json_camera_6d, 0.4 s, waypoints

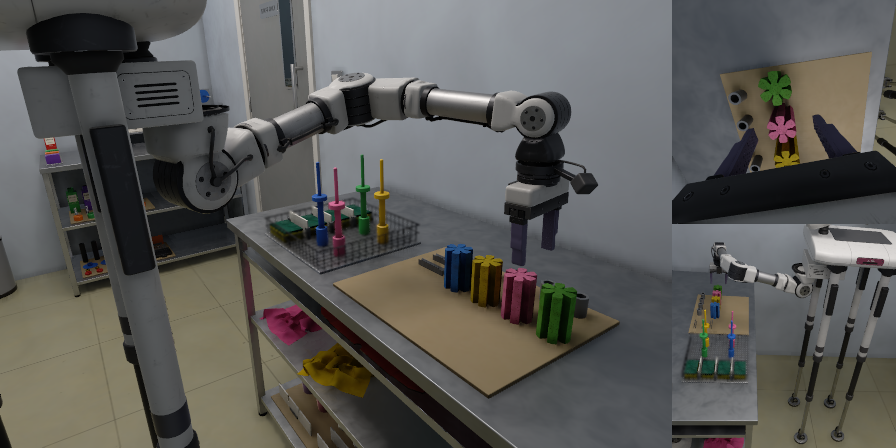R 335 44 772, 8 94 33, -80 26 -54, 78. Base. Camera 471, -5 -94 -33
{"arm": {"position": [0.335, 0.044, 0.772], "rotation": [0.594, 0.217, -0.774, -0.800, 0.261, -0.541], "gripper": 0.078}, "base": [0.000, 0.000, 0.000]}

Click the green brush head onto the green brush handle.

{"arm": {"position": [0.368, 0.078, 0.747], "rotation": [0.516, 0.265, -0.815, -0.855, 0.221, -0.469], "gripper": 0.078}, "base": [0.000, 0.000, 0.000]}
